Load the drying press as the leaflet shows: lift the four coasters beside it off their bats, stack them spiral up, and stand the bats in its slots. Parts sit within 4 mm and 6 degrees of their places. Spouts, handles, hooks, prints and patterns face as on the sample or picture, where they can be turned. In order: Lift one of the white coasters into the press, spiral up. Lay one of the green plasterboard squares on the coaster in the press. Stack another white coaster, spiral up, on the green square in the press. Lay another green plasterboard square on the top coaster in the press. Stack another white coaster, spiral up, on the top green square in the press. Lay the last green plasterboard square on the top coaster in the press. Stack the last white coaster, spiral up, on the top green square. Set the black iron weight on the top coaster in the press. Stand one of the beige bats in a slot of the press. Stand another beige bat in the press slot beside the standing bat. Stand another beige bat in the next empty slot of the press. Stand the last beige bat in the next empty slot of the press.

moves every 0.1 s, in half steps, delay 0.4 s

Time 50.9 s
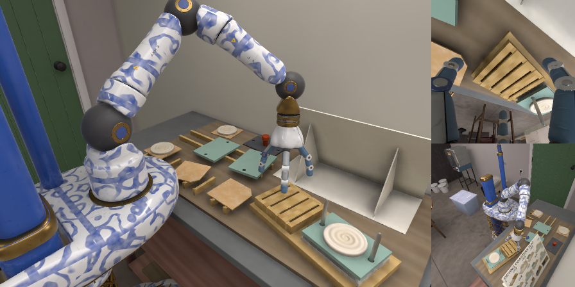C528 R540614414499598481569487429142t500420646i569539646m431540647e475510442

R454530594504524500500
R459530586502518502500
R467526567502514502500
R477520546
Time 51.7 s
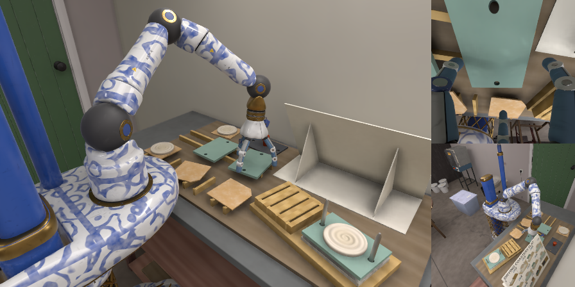C528 R521625452492599486541491409142t500420646i569539646m431540647e460517459

hold
R502508500
R502516498
R502520498
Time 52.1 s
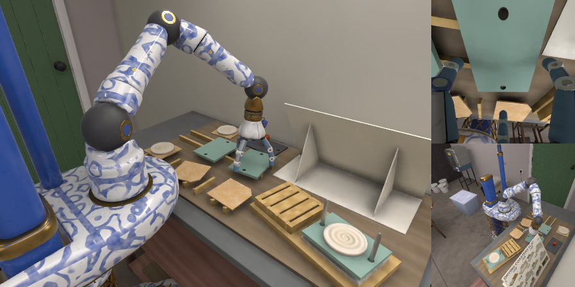C528 R520626454492599487540491409142t500420646i569539646m431540647e459518460

R500518500t500503500i497498500m502498500
R500512502t500509500i492496500m507496500
Rt500512500i489494500m510494500
R502500502t500506501i499500501m500500501
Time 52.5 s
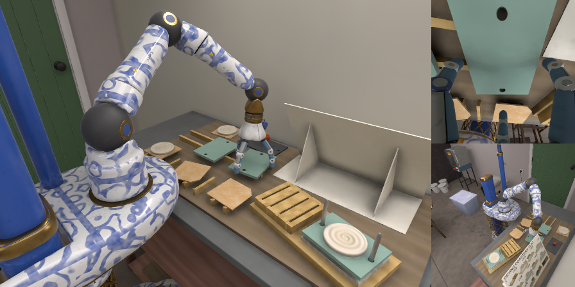C528 R521629454492599487540491409142t500420646i569539646m431540647e460519460

Rt500501502i496495503m502499502
R502500502t500502503i492492504m505497503
R502500500t500502501i490492503m507496502
Rt500507501m506497501
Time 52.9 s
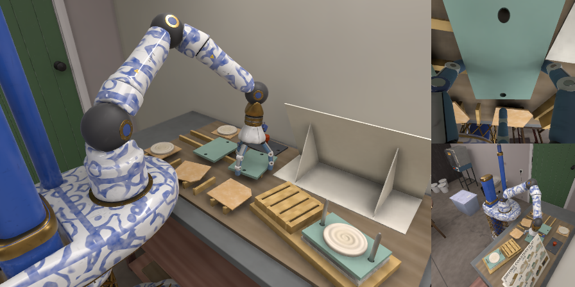C528 R521631454492599487540491409128t500427646i563538646m439535647e461521461

Ri493493501
Rm502499500
Ri495491501
hold
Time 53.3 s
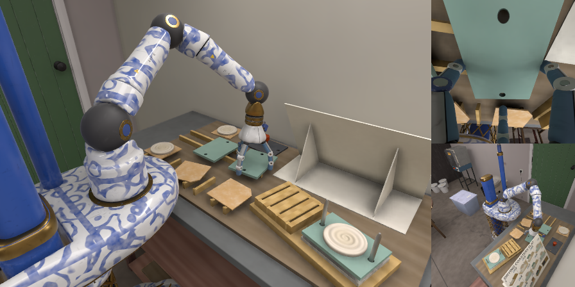C528 R521630455492599487540491409126t500425647i561537648m442533650e461521461

hold
R500502500
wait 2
R500490500
R500478500498498500500
R501474494500496500500
R500474486500496500500i494490502
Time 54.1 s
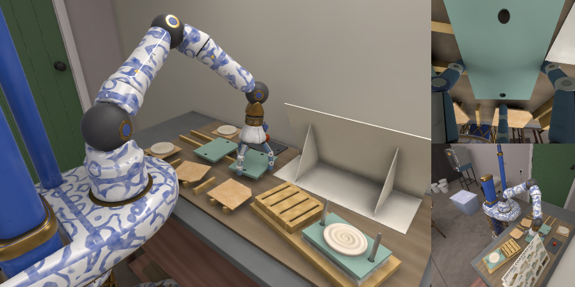C528 R521631455492599487540492409124t500426647i562537647m445532650e462521461

R504468466500494500500
R508460447500490500500
R514454425502482500500e504460466
R521450414502476498500
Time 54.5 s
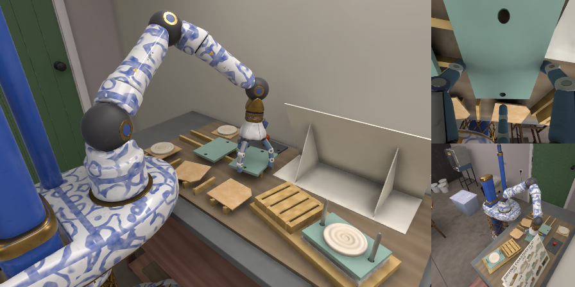C528 R521627454492599487542491410124t500426647i562537647m445532650e461519460

R528450406502472498500
R535452403502468500500
R540456404502466500500
R544458404500464500500
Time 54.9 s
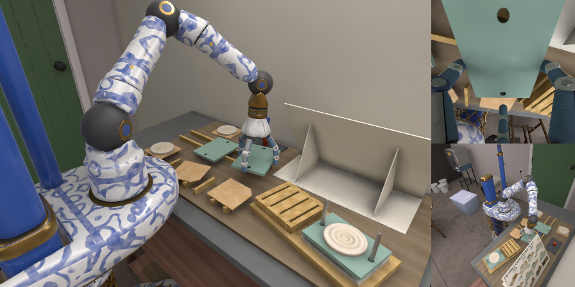C528 R523618441494599487550492414124t500426647i563537647m445532650e461512455

R546462406500462500500
R548466407500462500500
R550468407500462498500
R552470407500460498500
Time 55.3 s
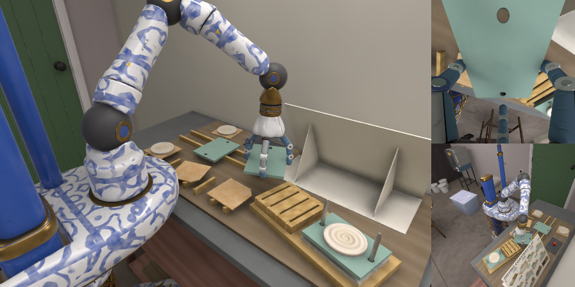C528 R531609421497599488569493428124t500426647i563537647m445532650e465504443

R554472407500460498500e541502452
R558474408500462500500e543508452
R558478408498464500500e546514447
R560482406498464498500e546518443
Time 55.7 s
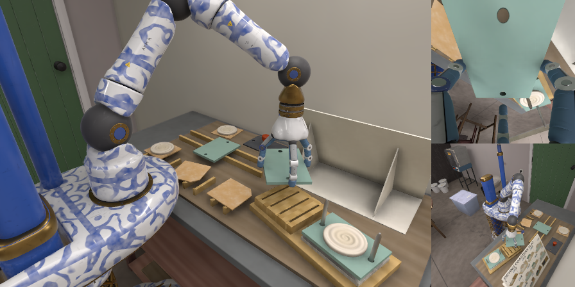C528 R541602401500599487587493450124t500426647i563537647m445532650e473500431

R562486408500466498500e548522443
R562492410500470498500
R557504420498476498500
R548514431498480498500
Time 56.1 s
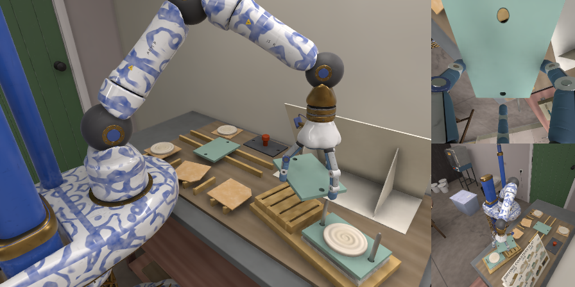C528 R551597384503599487596494473124t500426647i563537647m445532650e482502420

R536520449498484498500
R524524466500490498500
R514526485500494498500
R505524494
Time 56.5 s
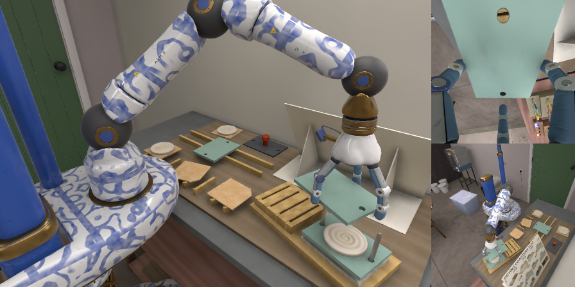C528 R565596363506599487600494496124t500426647i563537647m445532650e492508408

R502514500
R500504500
hold
hold
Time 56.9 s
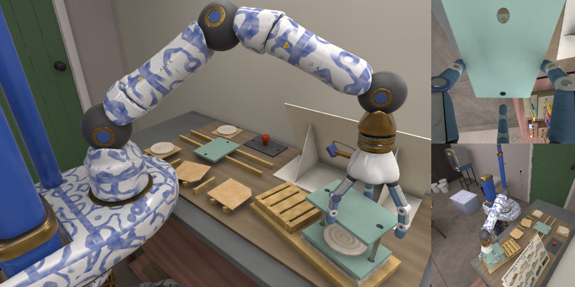C528 R570601357507599488600493504124t500426647i563537647m445532650e498513401

hold
hold
R500500502494500497500
R502502502490500495500
R502508502492500495500
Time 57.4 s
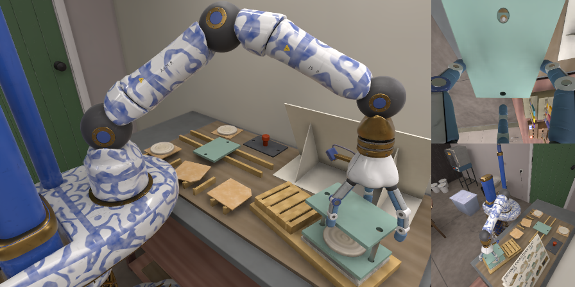C528 R570603357507599488600493504124t500426647i563537647m445532650e498514401

R500516498
R500522498
R500526500
R500536500
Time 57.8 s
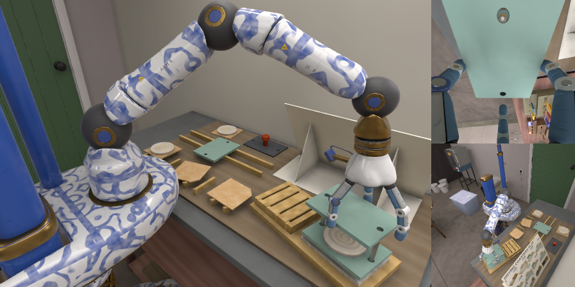C528 R570603357510598483599491504124t500426647i563537647m445532650e498513403

R500546500
R500548500
R498546500t499505501i495493501
R498534500t500502501i498498501
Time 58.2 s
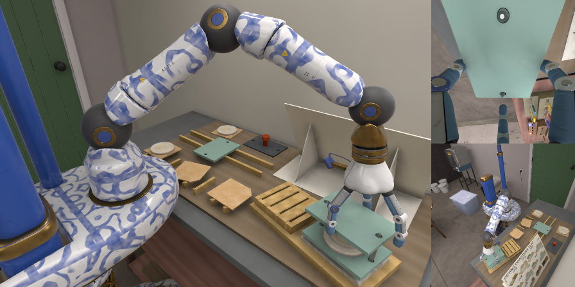C528 R571608357510598483599490504124t500426647i563537647m445532650e499515404

R500522500t500499500i501500500
R500510500t500499500i501501500m499501500
R500502498t500498500i501501500m498501500
Rt500498500i502501500m497502500
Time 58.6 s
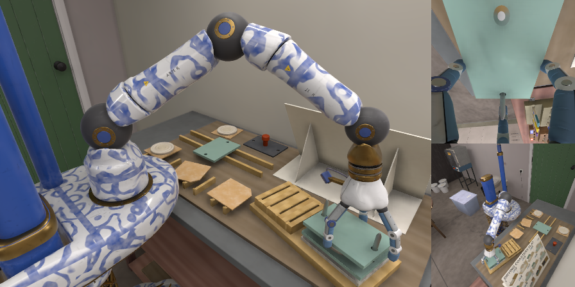C528 R570618357510598483599490504124t500426647i563537647m445532650e502519403

Rt500495499i505502500m494504500
Rt500496500m492505499
Rt500498500i502500500m492504498
R500498500m494503498
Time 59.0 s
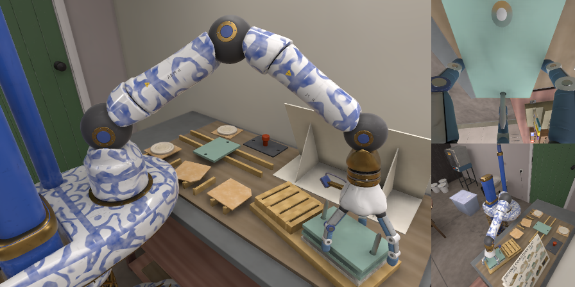C528 R571620357510598483599490504129t500424647i565538647m444533650e503520403

R500486500t500499500i501501500m494503498
R500472500
R500456502500498500500m497502499
R497446506e485480508
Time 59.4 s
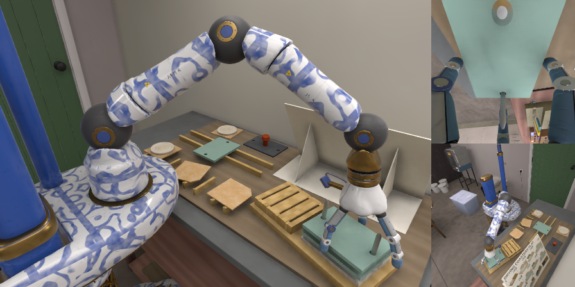C528 R571620357510598483599490504141t500420647i569540647m435538649e503520403

R492452515502498500500e482478514
R487464529t500503500i498498500m502499500e480476518
R480468552502498502500t500509500i493495500m507496500
R470468573502496502500t500512500i490494500m510494500
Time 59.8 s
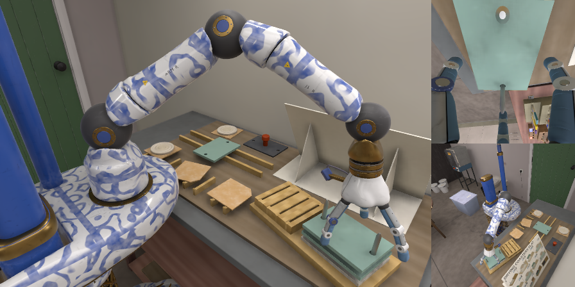C528 R571613357511598483599490505142t500418647i570541647m430540647e501518403

R460476592504494502500t500510500i490494500m509495500
R457488602506494503500t500507500i490495500m509495500
R456496606508492505500t500506500i490495500m509495500
R456500608508492505500t500505500i490495500m509495500
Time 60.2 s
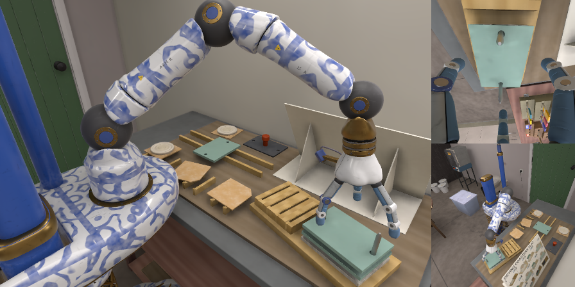C528 R567606365510598484599491506134t500425647i565537647m435538647e496512407

R454502606508492505500t500506500i496498500m507496500
R454506606508492505500t500507500i497498500m503498500e462482536
R456508606508492503500t500503500i499499500m500500499e464486534
R458510606508490503500t500499500i493496500m505497500e465488530
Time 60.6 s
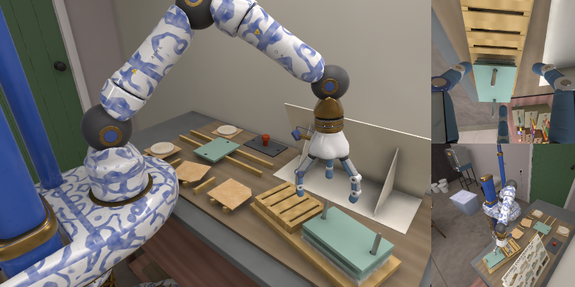C528 R558603387510599489599492511109t500435647i553531647m447531647e486504416

R456510606510490503500t500499500i499499500m501499500
R456512606510490503500t500502500
R456512606510490503500t500506500i497498500m504497500
R458514606510490503500t500503500i501500500m499500500
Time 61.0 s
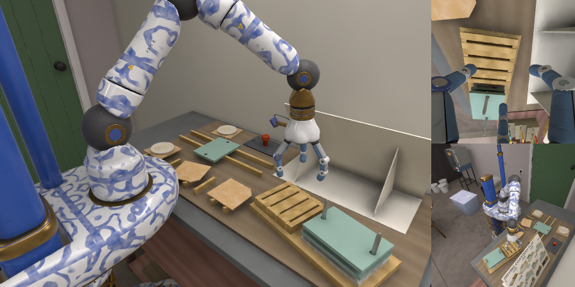C528 R549605409508599495598493516099t500441647i549528647m451529647e477500423

R458514606510490503500t500502500i498499500m502499500
R460514606510490503500i502501500m498502500
R460514606510488503500
R460516606510488501500
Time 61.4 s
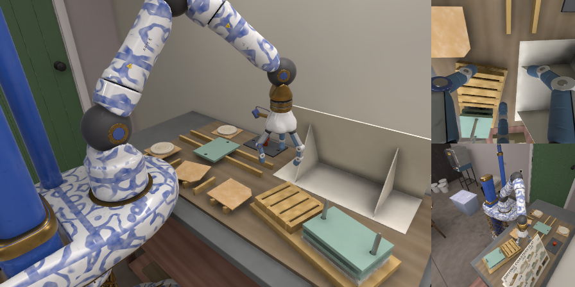C528 R540607432507600501597493523092t500444647i546526647m454526647e471498429

R460516606510490501500
R460516606510490501500e486514535
R460518606510490501500e486518537
R460520606510488501500e490520535
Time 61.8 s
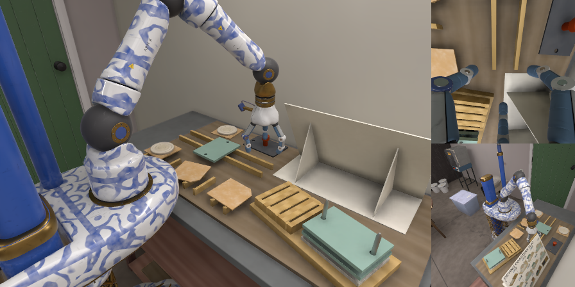C528 R532611455505600508595493531093t500444647i547527647m453528647e467498434

R464518607510490501500e492522533
R464518607510490499500e492526535
R462520609510490499500e492530537
R464520609510490499500e494534538
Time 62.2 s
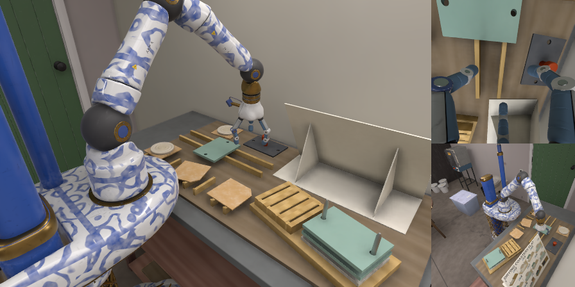C528 R524614475503599514593492536094t500444647i547527647m453528647e464501441

R466520609510492501500e494538540
R468520607510492501500e494542542
R470520607510492499500
R472522610510492499500
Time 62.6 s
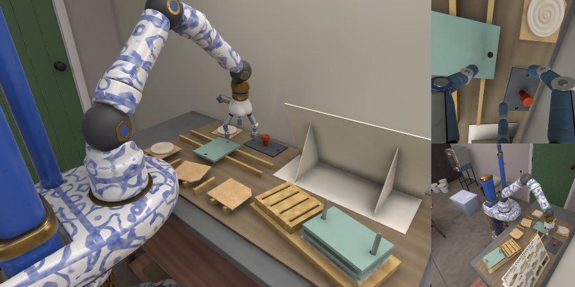C528 R516619501502598521589489543094t500444647i547527647m453528647e462507449

R474524610508492499500
R478524610508494499500
R485522603506494499500
R494520590506496499500
